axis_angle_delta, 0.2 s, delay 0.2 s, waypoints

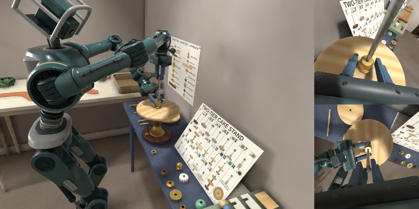R 504 34 386, -1 1 -100, 63 -78 -2, 22. L 504 30 239, 44 -72 -54, -85 -53 2, 42. Base. Camera 230 -950 735, 24 86 -45, 97 -24 4

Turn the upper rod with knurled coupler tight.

right position: 0.0 0.0 -0.2; rotation: 0.35 -0.94 -0.02 0.8; gripper: 0.0
left position: 0.0 0.0 -0.1; rotation: -0.34 -0.87 0.35 0.4
base: 0.1 0.0 0.0
